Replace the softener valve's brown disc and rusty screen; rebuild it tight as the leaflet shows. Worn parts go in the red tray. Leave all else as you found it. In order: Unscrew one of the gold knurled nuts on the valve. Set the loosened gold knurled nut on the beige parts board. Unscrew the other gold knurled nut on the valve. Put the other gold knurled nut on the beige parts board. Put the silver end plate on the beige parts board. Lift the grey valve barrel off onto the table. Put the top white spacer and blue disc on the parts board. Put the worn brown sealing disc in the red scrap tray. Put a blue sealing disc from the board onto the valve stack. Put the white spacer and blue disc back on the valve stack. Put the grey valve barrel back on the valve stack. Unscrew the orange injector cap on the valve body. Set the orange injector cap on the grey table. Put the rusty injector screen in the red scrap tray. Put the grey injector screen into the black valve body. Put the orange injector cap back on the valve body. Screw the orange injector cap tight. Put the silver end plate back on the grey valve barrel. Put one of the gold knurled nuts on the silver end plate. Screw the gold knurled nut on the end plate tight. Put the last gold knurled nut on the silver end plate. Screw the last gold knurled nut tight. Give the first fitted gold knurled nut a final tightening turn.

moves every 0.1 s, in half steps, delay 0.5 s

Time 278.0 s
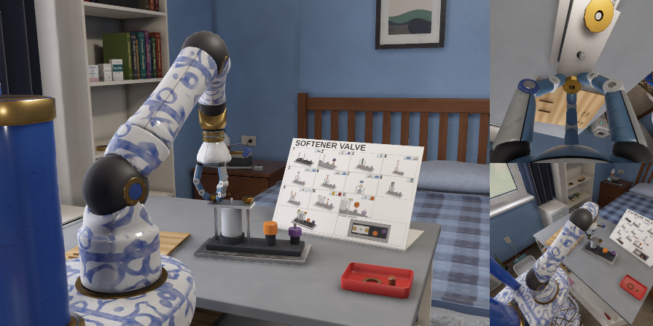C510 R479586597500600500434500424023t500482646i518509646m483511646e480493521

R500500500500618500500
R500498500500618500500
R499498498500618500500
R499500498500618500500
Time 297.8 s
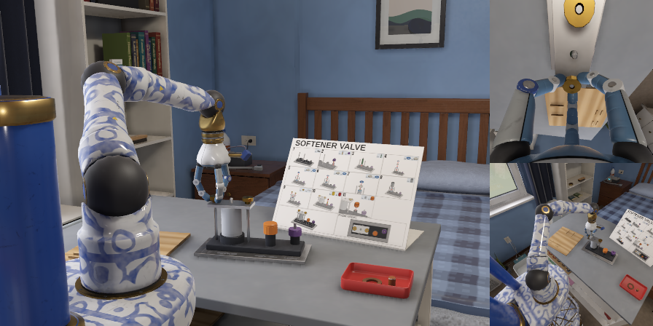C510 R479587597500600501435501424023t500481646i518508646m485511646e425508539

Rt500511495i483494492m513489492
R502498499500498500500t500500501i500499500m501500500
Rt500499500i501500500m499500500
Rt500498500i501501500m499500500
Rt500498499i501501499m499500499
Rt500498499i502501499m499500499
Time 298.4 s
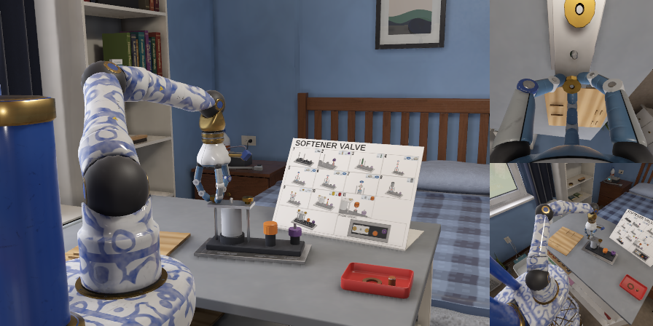C510 R479587597500600501435501424023t500481646i518509646m484511646e425508539

R500492500t500494500i505504500m494502500
R500478500498502501500m492502500
R502468499498496501500m494502500e500494497
R506470498500486500500t500498500i501502500m497500500
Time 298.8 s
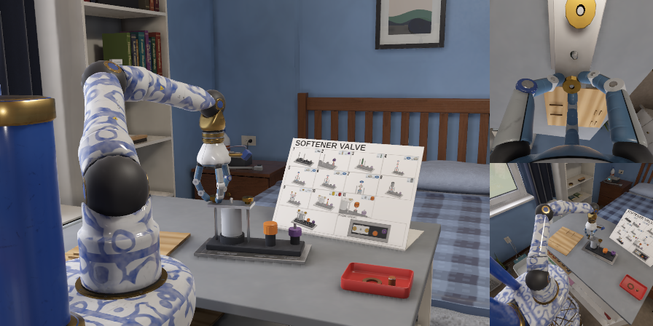C510 R479587597500600501436501423029t500478646i520510646m482513647e425508539

R510476497500462500500
R519480495500434500500t500499500
R525486493500410500500
R527490492500392500500
R527494492500384500500e534480492
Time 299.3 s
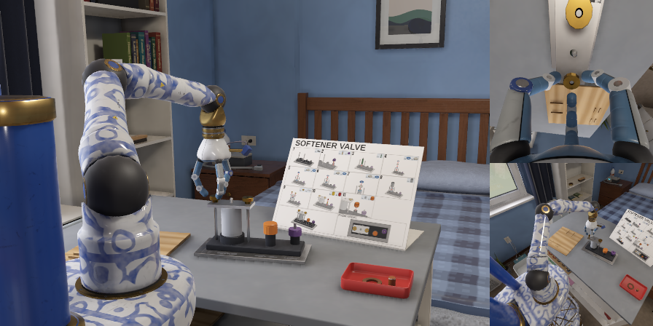C510 R479582597500600500438500422040t500473646i525513647m475515646e425506538

R528496491500382500500
R528498491500382500500
R528500491500382500500
R528500494500382500500
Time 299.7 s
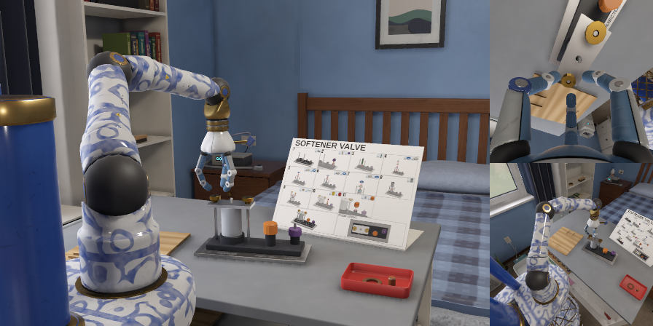C510 R483578596500600501476501403041t500472646i524514646m475514646e429502536

R528502494500382500500
R530504493500382500500e535490493
R527504492500382500500
R525506493500388500500
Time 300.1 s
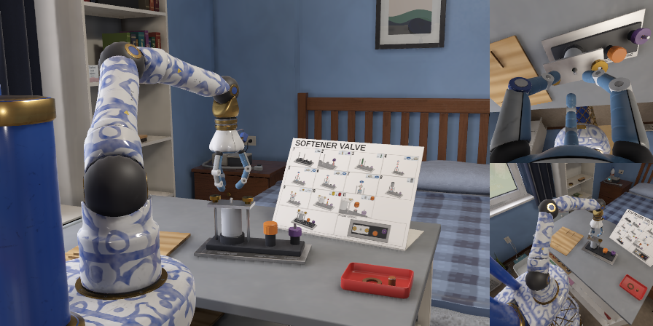C510 R489578594500600501567501426041t500472646i524514646m475514646e439496533

R527510492500400500500
R522516493500424500500
R515522496500454500500
R507526500500478500500
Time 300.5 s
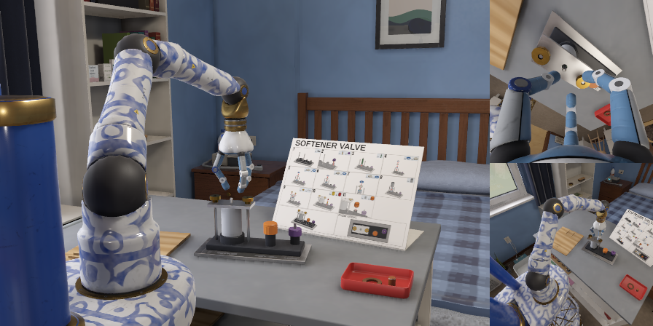C510 R495578593500600501600500494041t500472646i524514646m475514646e446494532

R503526498
R502520499
R500510500500500500500
hold
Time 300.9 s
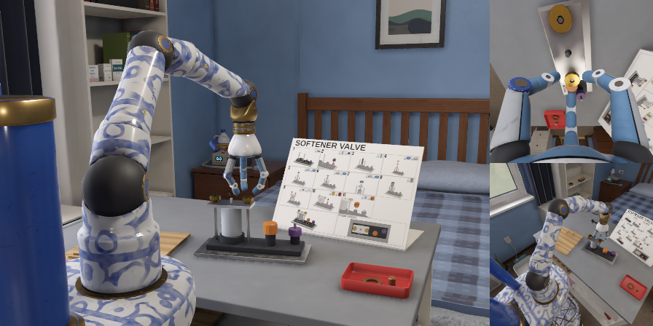C510 R501581591500600501576499565041t500472646i524514646m475514646e454493530

hold
R499500498t500502500i498499500m502499500
R497500500500502500500t500504500i496498500m504498500
R497498500500504500500t500504500m504498500
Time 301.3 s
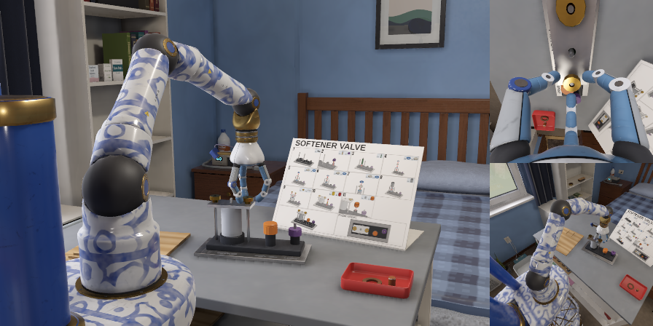C510 R501586591500600500572500569041t500472646i524514646m475514646e455494531

Rt500504500i496498500m504498500
R500500500500504500500t500504500i496498500m504498500
R500500500500504500500t500504500i496498500m504498500
R500500500500506500500t500504500i496498500m504498500
R499500498500510500500t500504500i500500499m501500500
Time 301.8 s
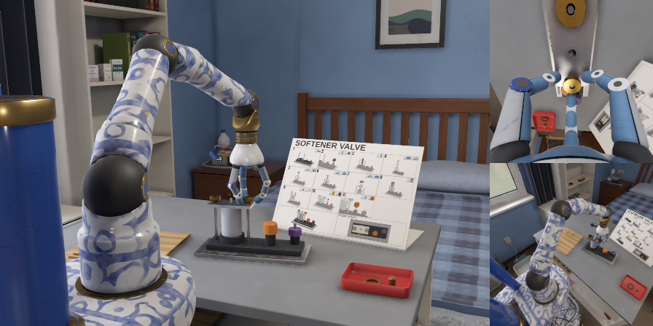C510 R501586591500600500573500569035t500475646i522513647m478513646e454494531

R500500500500522500500t500502500
R500500500500534500500t500507496i488493494m511493494
R500500500500540500500t500515492i477487488m522486487
R500500500500540500500t500522487i470483481m529482480e486508508
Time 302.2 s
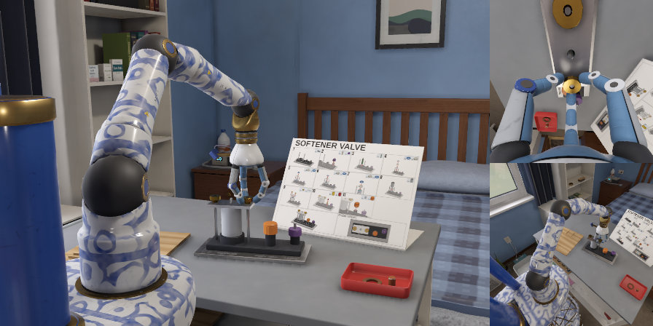C510 R501586591500600500575500566027t500479646i519511647m481511647e454494531

R500498500500540500500i471485481m527482481
R500498500500540500500i470487482m526482482
R500498500500540500500t500521489
R500498500500540500500m525482482
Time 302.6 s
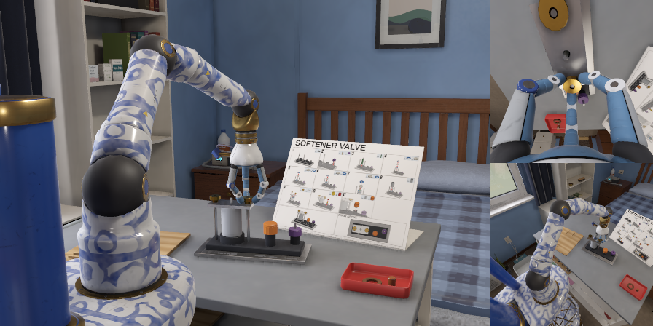C510 R501586591500600500588500548024t500481646i518509646m483511646e453495532

R500498500500540500500m525481482
R500498500500540500500
R500498500500530500500
R500498500500520500500i469488482
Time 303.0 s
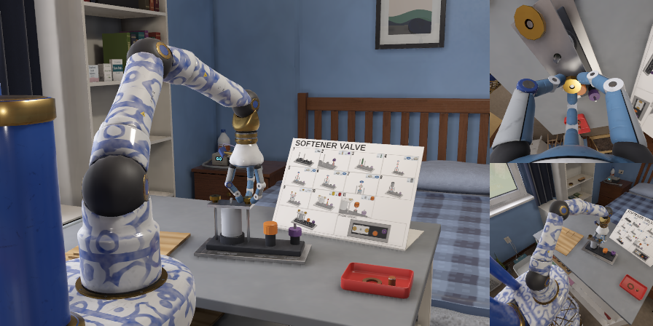C510 R501586591500600500598500520023t500482645i518508646m484511646e451497534

R500498500500514500500
R500498500500514500500
R500498500500514500500
R500498500500514500500i469489481m524480482
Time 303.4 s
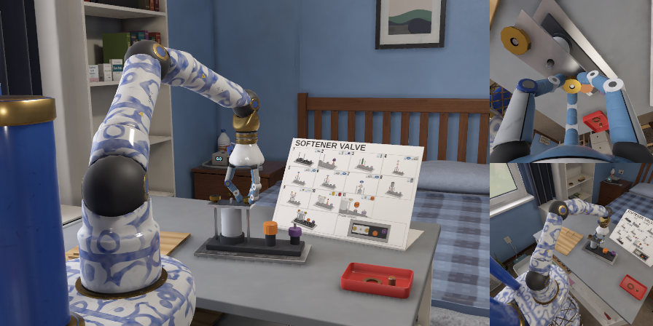C510 R501586591500600500600500494023t500482645i518508646m484511646e449497535

R500498500500514500500
R500498500500514500500
R500498500500514500500
R500500500500498500500
